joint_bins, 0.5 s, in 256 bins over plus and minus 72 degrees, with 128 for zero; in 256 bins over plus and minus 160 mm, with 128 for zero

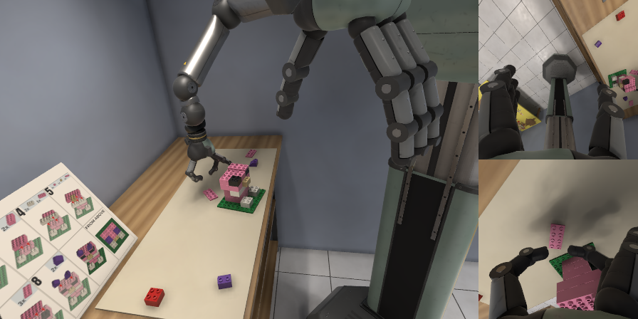R joints 66 87 -107 100 -50 -8 -84, 317 -541 75, -1 0 -100, -100 -8 1, 27, tips 0 -24 129, 23 103 129, 0 22 130, -23 102 129. L joints 132 19 -111 114 -68 34 -86, 441 50 452, 0 0 -100, 0 -100 0, 126, tips 0 76 145, 23 -74 147, 0 -74 147, -23 -74 147. Torso joints 886. Base. Camera 673 204 555, -50 -73 -46, -79 60 -11

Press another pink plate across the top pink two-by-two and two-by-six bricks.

124 124 126 123 133 129 129 55 128 128 128 128 128 128 128 128 128 128 128 128 128 128 128 128 128 128 128 255 128 128 128 128 128 128 128 128 128 128 128 128 128 128 128 128
